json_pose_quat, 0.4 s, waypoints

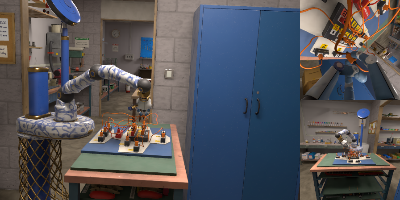R 604 18 200, -23 62 -75, -35 67 66, 21, tips 0 28 102, 14 3 148, -13 2 148. Base. Camera 1230 -1572 555, -34 93 -15, 93 35 4
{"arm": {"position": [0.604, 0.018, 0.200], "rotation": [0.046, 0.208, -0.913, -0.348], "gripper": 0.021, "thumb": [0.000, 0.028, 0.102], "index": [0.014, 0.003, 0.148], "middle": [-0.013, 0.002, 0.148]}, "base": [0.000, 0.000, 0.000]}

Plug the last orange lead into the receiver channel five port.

{"arm": {"position": [0.603, 0.013, 0.099], "rotation": [0.075, 0.179, -0.913, -0.358], "gripper": 0.007, "index": [0.000, 0.001, 0.142], "middle": [0.002, 0.001, 0.142]}}
